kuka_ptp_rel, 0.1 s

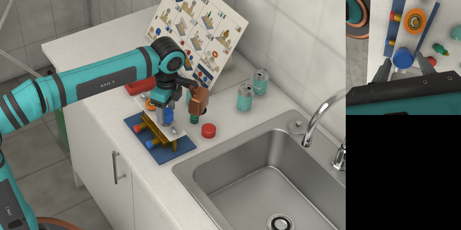R joints -20 -10 101 0 89 57, 519 164 135, 0 0 -100, 60 80 0, 62. Camera 318 -1035 1335, 13 70 -71, 99 -17 2

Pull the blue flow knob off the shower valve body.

PTP_REL {A1 -0.01, A2 -0.01, A3 0.12, A4 0.00, A5 -0.11, A6 0.01}
